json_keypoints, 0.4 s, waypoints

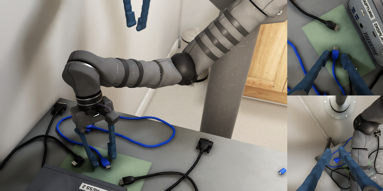R 400 115 278, 0 0 -100, -59 80 0, 20. L 547 369 24, -8 23 -97, 95 32 0, 36. Camera 561 919 664, -17 -76 -62, -98 22 0
{"right": {"points": [399.6, 115.0, 398.1, 411.8, 98.7, 278.2, 387.8, 131.2, 278.1]}, "left": {"points": [556.3, 341.3, 140.5, 573.2, 378.1, 24.2, 520.6, 360.3, 24.2]}}

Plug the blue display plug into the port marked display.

{"right": {"points": [399.9, 114.9, 398.1, 412.0, 98.6, 278.2, 388.0, 131.2, 278.1]}, "left": {"points": [556.7, 341.1, 133.7, 568.7, 376.3, 17.3, 525.7, 361.4, 17.3]}}
